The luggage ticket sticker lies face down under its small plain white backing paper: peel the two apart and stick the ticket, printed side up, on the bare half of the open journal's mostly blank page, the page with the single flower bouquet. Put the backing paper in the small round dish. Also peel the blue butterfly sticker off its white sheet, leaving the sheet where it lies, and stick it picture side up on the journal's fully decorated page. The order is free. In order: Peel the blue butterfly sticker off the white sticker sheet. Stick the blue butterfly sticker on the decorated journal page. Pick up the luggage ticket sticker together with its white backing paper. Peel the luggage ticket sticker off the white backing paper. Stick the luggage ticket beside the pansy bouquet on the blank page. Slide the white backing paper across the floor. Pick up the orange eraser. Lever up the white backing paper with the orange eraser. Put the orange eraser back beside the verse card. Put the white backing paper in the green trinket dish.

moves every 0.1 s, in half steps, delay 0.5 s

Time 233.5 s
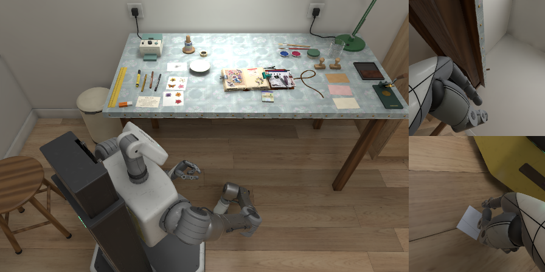C548 R523907451517598513427521435000t529590595i528638621m506547580r489544571e544806396 L488787447586489449459544420002t516463634i517436636m507453580r489456571e350820456

R518506464502550507500
R519506466503550508500
R519504466503552508500
R519504466500552508500
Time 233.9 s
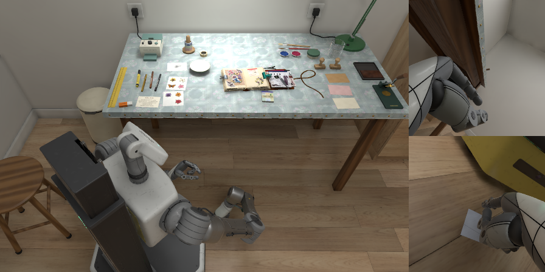C548 R526908446516598509413518455000t529590595i528638621m506547580r489544571e546808388 L488787447586489449459544420002t516463634i517436636m507453580r489456571e350820456

R519504466502550507500
R519506466502550507500e485514429
R519506466502550507500
R518506464502550507500
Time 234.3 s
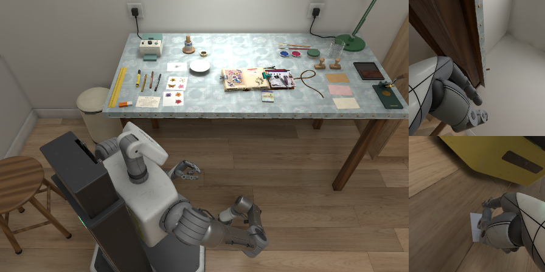C548 R529909439513599504401513489000t529590595i528638621m506547580r489544571e548810374 L488787447586489449458544420002t516463634i517436636m507453580r489456571e350820456

R519506466502550507500
R519506466502548507500
R514508472503540506500
R511510477503530503500
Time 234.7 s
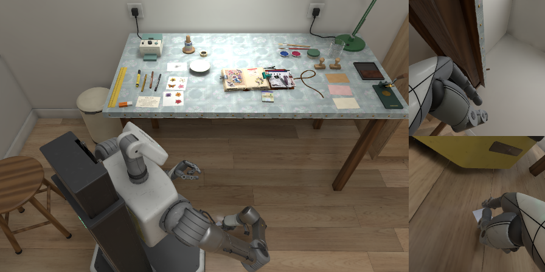C548 R533910432508600500404508526000t529590595i528638621m506547580r489544571e547812359 L488787447586489449458544420002t516463634i517436636m507453580r489456571e350820456

R507510487501518501500
R503510494500508500500i500503498
R499506499500502500500
hold
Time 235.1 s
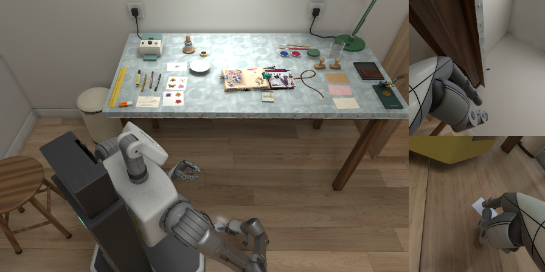C548 R537911425502600499419502558000t529590595i528639621m506547580r489544571e544814346 L488787447586489449458544420002t516463634i517436636m507453580r489456571e350820456

Ri500499500
hold
hold
R500502500
